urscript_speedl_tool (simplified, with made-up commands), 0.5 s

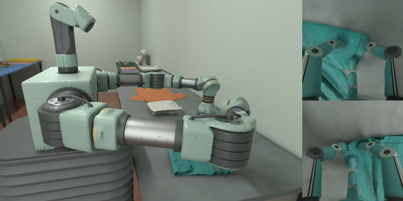R 289 457 566, 0 100 0, -85 0 53, 26, tips 0 -23 146, 18 10 146, -18 10 146. L 297 448 876, -1 100 0, 90 1 44, 38, tips 0 27 147, 24 -14 147, -23 -14 147. Base. Camera 473, 1 32 95, 100 -2 0

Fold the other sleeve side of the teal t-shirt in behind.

right: speedl(in_tool([0.000, 0.000, 0.000, 0.00, 0.00, 0.00]), a=5)
right: rq_move(205)
right: set_thumb([0.000, 0.000, 0.000])
right: set_index([0.000, 0.000, 0.000])
right: set_middle([0.000, 0.000, 0.000])
left: speedl(in_tool([0.007, 0.002, 0.018, 0.00, 0.00, 0.00]), a=5)
left: rq_move(186)
left: set_thumb([0.000, 0.000, 0.000])
left: set_index([0.000, 0.000, 0.000])
left: set_middle([0.000, 0.000, 0.000])
set_base([0.000, 0.000, 0.000])
